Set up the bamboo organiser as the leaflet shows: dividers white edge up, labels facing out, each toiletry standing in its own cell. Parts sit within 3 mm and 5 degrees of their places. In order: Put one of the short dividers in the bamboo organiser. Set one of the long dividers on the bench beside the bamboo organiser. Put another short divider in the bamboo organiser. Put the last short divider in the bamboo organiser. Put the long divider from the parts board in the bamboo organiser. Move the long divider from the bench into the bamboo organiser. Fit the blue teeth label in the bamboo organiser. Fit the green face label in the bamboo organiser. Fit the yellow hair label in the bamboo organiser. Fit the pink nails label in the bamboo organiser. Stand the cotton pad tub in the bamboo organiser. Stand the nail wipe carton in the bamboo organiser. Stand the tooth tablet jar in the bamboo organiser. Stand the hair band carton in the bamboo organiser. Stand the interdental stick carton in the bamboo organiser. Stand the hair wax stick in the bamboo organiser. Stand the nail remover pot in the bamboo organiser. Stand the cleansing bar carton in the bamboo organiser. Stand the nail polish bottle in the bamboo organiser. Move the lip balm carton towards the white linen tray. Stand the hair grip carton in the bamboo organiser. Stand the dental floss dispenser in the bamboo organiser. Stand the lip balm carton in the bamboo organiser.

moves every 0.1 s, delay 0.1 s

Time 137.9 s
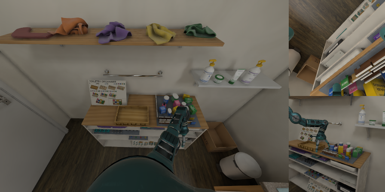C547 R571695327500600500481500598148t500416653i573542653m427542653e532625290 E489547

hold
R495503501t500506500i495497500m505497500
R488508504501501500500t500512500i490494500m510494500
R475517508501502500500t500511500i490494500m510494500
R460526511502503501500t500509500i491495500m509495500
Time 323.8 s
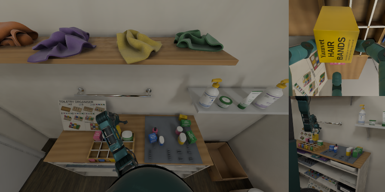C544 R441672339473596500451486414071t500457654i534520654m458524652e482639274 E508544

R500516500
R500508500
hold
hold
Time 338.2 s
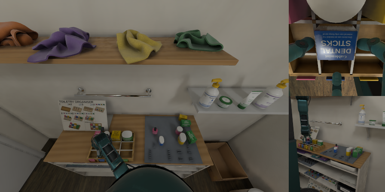C544 R425699317500600501587500451081t500449652i540523652m458524652e486645260 E508544

hold
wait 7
R501489500
R501480500
R500485500
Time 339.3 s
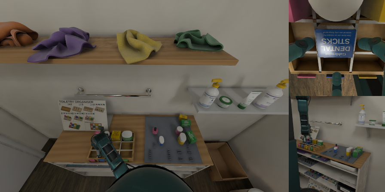C544 R425698317500600501587500452082t500449652i542524653m458524652e486645260 E508544

R500495500
hold
hold
R508496503500498499500t500505500i497498500m503498500
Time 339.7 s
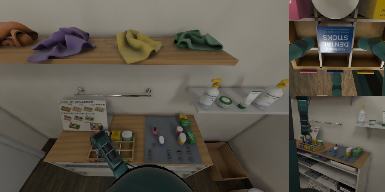C544 R425694317500600501587500451082t500449652i542524653m458524652e486644260 E508544

R518492507501496499500
R533487512501493498500
R546482518502489497500t500507500i491495499m509495499
R553482524502487497500t500501500i499500500m501499500
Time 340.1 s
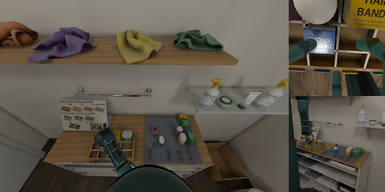C544 R434690320502600502590499457075t500454652i539523653m460523652e489645260 E508544

R556485526502486497500
R557489529502486496500
R556493531501486496500
R556496532501485496500
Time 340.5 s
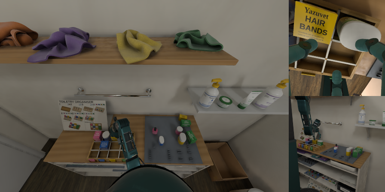C544 R461683333506600507598496479072t500455652i538522653m462522652e495645264 E508544

R556498532501484495500
R556501532501484495500
R556502532500483495500
R556504531500482495500
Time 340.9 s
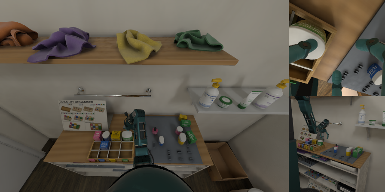C544 R485683346510599510599490503072t500455652i538522653m462522652e501641276 E508544

R556505530500481495500
R557505528500480495500
R558505526500478495500
R558505521499476494500
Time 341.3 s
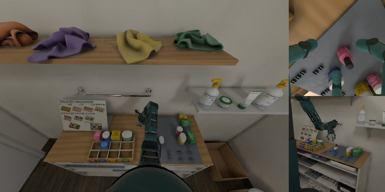C544 R511685359513598513593484532072t500455652i538522653m462522652e510633290 E508544

R558504516498474493500
R560503509498471492500
R562503501497467492500
R561502491496464492500
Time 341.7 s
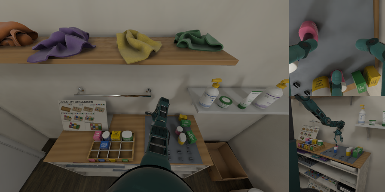C544 R537687365516597516570477567072t500455652i538522653m462522652e521619303 E508544

R560501484495461491500
R559500476493459490500
R556499471492460491500
R550498466491462492500
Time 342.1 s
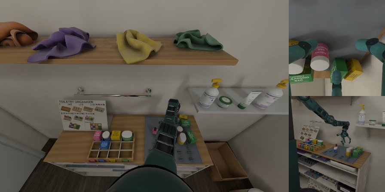C544 R564687357518597518517479596073t500455652i538522653m462522652e530614305 E508544

R542495462491465492500
R533493460493471493500
R524493462494478495500
R513501474496486496500
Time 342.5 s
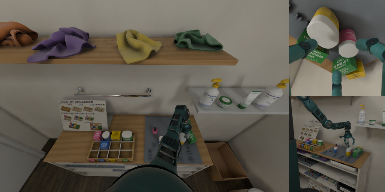C544 R581685340518597515469491595073t500455652i538522653m462522652e533625292 E508544

R505509488499494498500
R501508497500498499500
hold
hold
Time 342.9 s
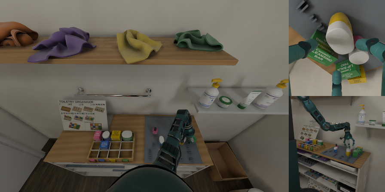C544 R584687335519597515460494591073t500455652i538522653m462522652e532631286 E508544

hold
hold
R499506500
R499513500500501500500
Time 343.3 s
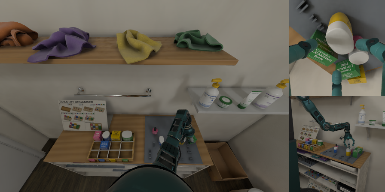C544 R584687335519597515460494592073t500455652i538522653m462522652e532631286 E508544

R500521500
R500524500
R500521500
R500515500
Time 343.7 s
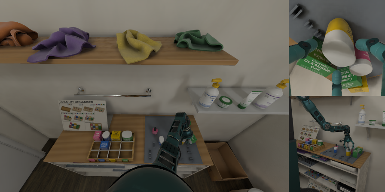C544 R583696335519597515461494592073t500455652i538522653m462522652e532630286 E508544

R500508500
hold
hold
Rt500502500i498499500m502499500
Rt500508500i493496500m507496500
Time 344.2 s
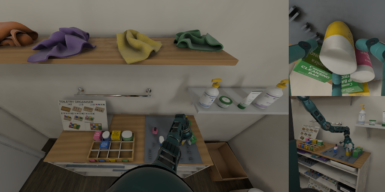C544 R583699335519597515461494592072t500455652i538522653m462522652e532630287 E508544

Rt500511500i490494500m510494500
Rt500511500i491495500m510494500
Rt500502500i496498499m503498499
Rt500505498i491495496m507496497
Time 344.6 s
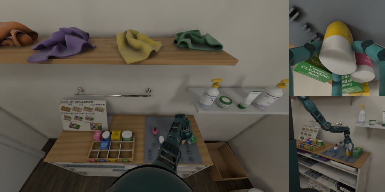C544 R583699335519597515461494592056t500464653i532518653m469518653e532630287 E508544

Rt500510497i485491494m514492495
Rt500512496i484491494m515491494
R500499500t500511497m514492495
R500495500
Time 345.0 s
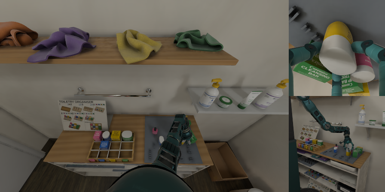C544 R583699335519597515461494592053t500465652i531518652m471517651e532630287 E508544

R499490500
R496482499500498500500
R490475498499494500500
R478474496498488500500
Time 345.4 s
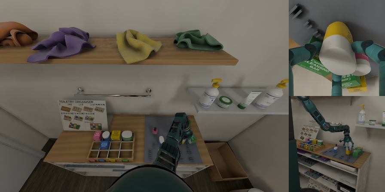C544 R582693335519597515459494591053t500465652i531518652m471517651e531631286 E508544

R465476495498481500500
R454479494498475500500
R446481493498472500500
R440484492498470500500
